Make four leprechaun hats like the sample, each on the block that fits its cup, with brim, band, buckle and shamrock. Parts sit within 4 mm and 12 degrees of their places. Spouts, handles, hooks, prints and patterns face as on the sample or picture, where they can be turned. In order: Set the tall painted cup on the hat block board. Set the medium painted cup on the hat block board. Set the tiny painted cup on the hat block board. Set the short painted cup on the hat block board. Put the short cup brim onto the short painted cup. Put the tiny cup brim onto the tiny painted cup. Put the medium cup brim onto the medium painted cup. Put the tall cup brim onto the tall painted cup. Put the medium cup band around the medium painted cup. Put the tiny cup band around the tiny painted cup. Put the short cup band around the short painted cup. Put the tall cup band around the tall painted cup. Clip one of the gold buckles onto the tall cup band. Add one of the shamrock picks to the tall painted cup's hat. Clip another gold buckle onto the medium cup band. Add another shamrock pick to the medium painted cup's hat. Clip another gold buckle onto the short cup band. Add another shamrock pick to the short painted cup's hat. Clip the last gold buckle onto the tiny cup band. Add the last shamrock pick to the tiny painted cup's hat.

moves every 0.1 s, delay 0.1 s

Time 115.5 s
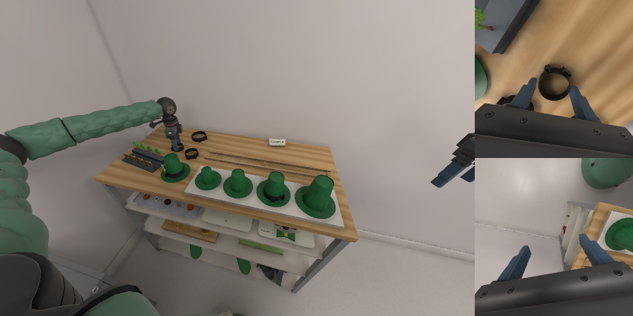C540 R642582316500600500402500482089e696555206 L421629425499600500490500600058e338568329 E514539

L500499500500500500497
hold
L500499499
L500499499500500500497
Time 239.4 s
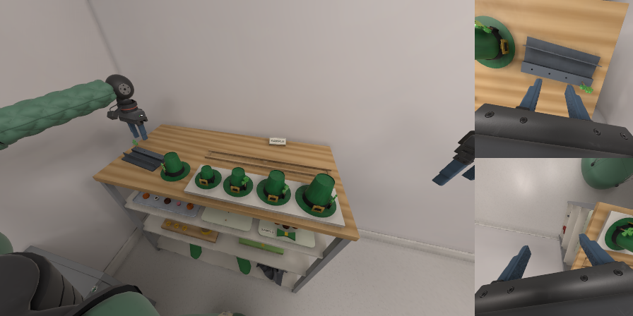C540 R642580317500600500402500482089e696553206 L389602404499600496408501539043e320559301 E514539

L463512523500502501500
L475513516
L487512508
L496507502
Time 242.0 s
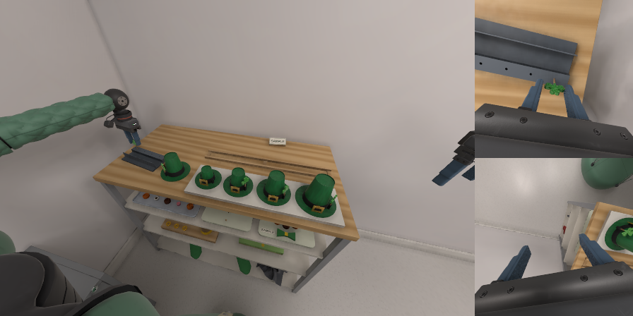C540 R642580317500600500402500482089e696553206 L373618415499600493409502542039e321562303 E514539

hold
L500498499500500500496
hold
hold
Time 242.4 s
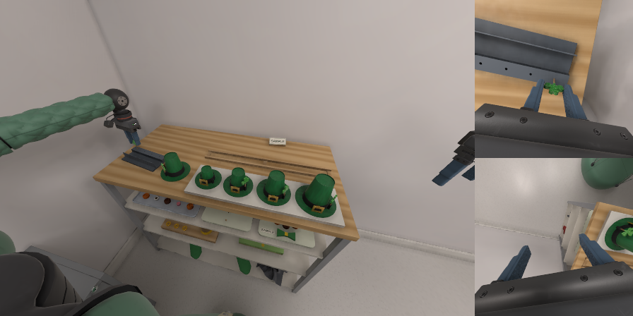C540 R642580317500600500402500482089e696553206 L372618415499600493409502542035e321562303 E514539

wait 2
L501492499
L501484498
L504473497500499500500
L508465494500497500500
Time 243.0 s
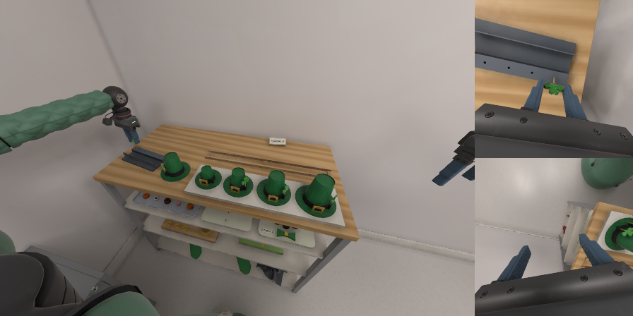C540 R642580317500600500402500482089e696553206 L373614415499600493409502542035e321562303 E514539

L519463489500494500500
L530464482501491500500
L540469476501488500500
L545476473501486500500e502496506
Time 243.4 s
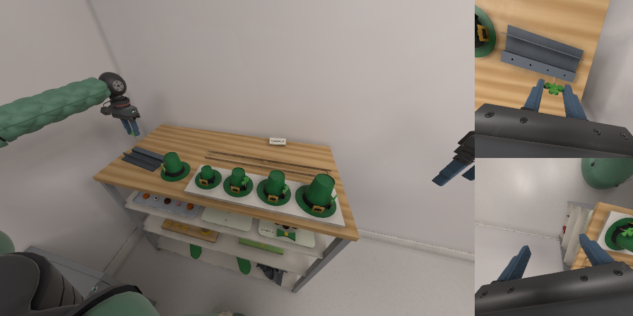C540 R642580317500600500402500482089e696553206 L382600410500600494405501532035e321560303 E514539

L549484472500485499500e503497508
L551487471500484499500e504499510
L551491471500484500500e505501512
L551492470501484500500e507500514
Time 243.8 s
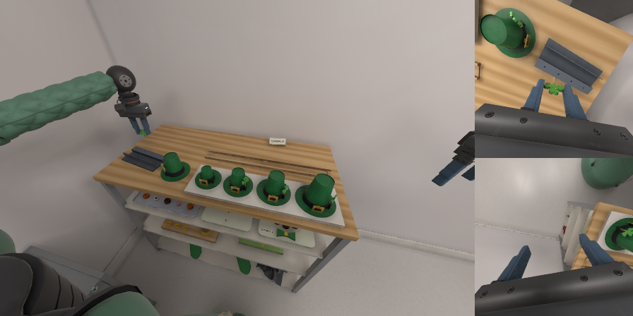C540 R642581317500600500402500482089e696553206 L401594398501600495401501511035e321558304 E514539

L551493470501484500500e508500517
L551493470501484499500e510500520
L551493471500484499500
L550494471500484500500
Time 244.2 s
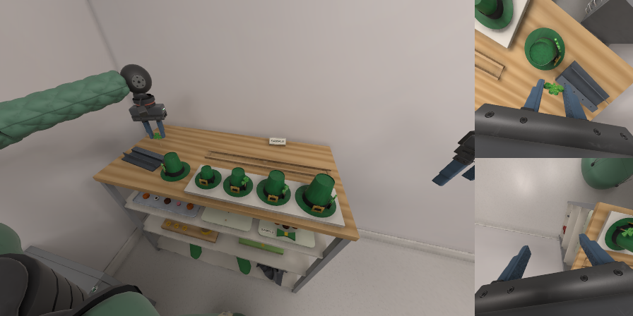C540 R642580317500600500402500482089e696553206 L420591388501600497400501491035e324558309 E514539

L550494471500484500500
L551494470501484500500
L550494470501484500500e522499534
L551495469500484500500e526497537
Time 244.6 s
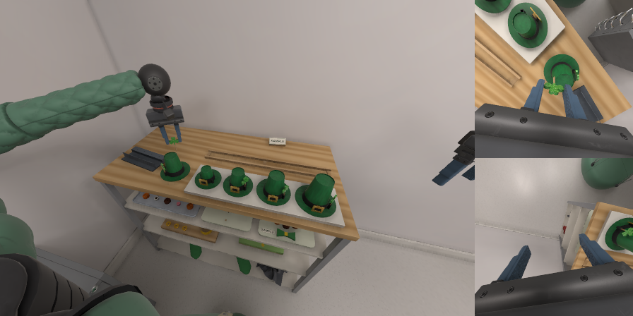C540 R642580317500600500402500482089e696553206 L443589374501600499406501465035e330558319 E514539

L550498471500484500500
L549504472500484500500
L544511474500485500500
L537518477500488500500
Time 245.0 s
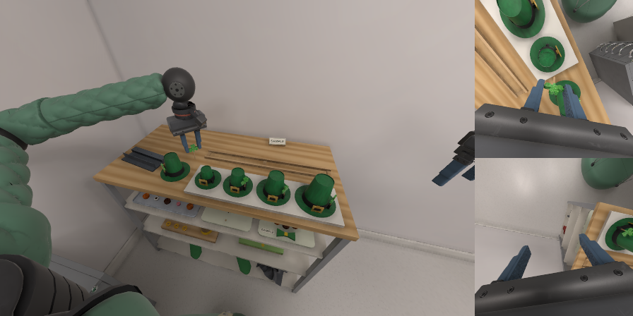C540 R642581317500600500402500482089e695553206 L464590362500600499417500445035e341558334 E514539

L529527481500490500500
L522534486501493500500e517512517
L511530492501496500500
L504521496
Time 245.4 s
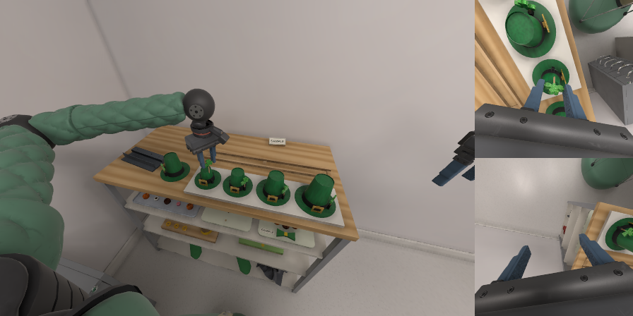C540 R641581317500600500402500482089e695554206 L476602355499600500424500435035e351562343 E514539

L500510499
L499502500500500499500
hold
L498499499
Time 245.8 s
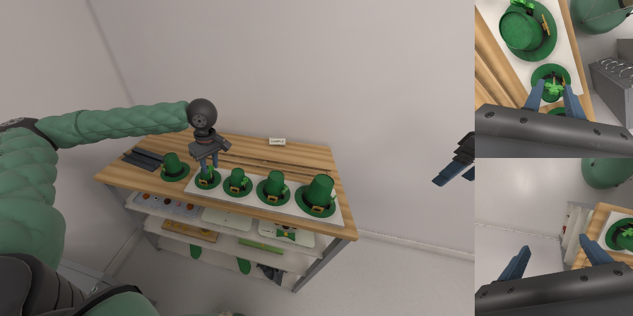C540 R642581317500600500402500482089e695554206 L476607355500600500425500434035e351564344 E514539

hold
hold
hold
L497500500
hold
